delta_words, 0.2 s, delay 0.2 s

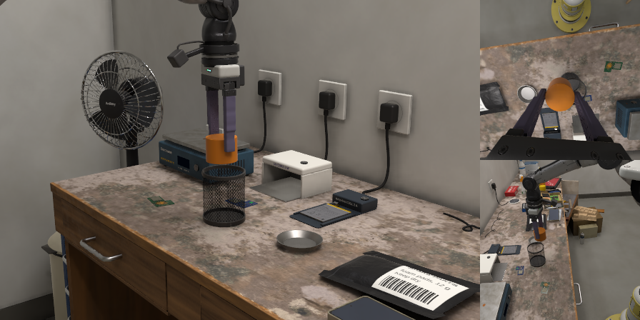R -33 284 1109, 2 100 -4, -44 4 90, 55. Camera 448, 0 28 96, 100 0 0

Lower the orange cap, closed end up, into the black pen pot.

R right 3 down 9 away 40 tipnear 1 close 2
